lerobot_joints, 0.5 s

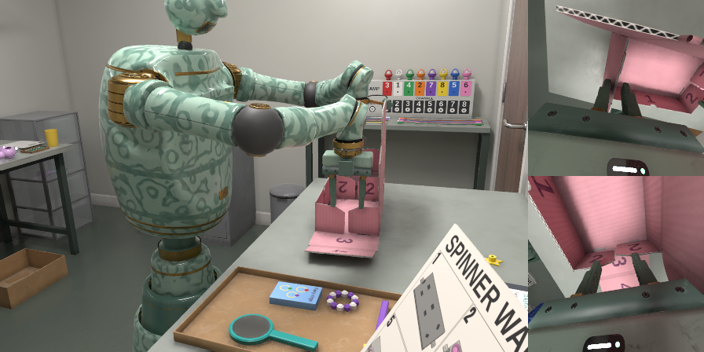R joints 89 19 -89 89 116 -107 13, 494 -50 86, 0 1 -100, 100 2 0, 54. L joints 79 41 -64 104 129 -134 110, 482 207 148, 1 0 -100, 4 -100 0, 20. Torso joints 320. Base. Camera 634 -1063 451, -31 91 -28, 95 31 -4
{"right_j1.pos": 89.2, "right_j2.pos": 18.5, "right_j3.pos": -88.7, "right_j4.pos": 88.6, "right_j5.pos": 116.1, "right_j6.pos": -106.5, "right_j7.pos": 12.7, "right_grip.pos": 49, "left_j1.pos": 79.4, "left_j2.pos": 41.4, "left_j3.pos": -64.5, "left_j4.pos": 104.4, "left_j5.pos": 128.6, "left_j6.pos": -133.9, "left_j7.pos": 110.0, "left_grip.pos": 18, "t1.pos": 320.4, "forward.pos": 0.0, "left.pos": 0.0, "turn_left.pos": 0.0}

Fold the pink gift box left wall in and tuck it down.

{"right_j1.pos": 88.5, "right_j2.pos": 18.3, "right_j3.pos": -88.9, "right_j4.pos": 87.7, "right_j5.pos": 115.6, "right_j6.pos": -106.4, "right_j7.pos": 12.0, "right_grip.pos": 50, "left_j1.pos": 81.3, "left_j2.pos": 48.2, "left_j3.pos": -62.8, "left_j4.pos": 105.3, "left_j5.pos": 133.3, "left_j6.pos": -135.7, "left_j7.pos": 106.2, "left_grip.pos": 13, "t1.pos": 319.7, "forward.pos": 0.2, "left.pos": 0.0, "turn_left.pos": 0.0}
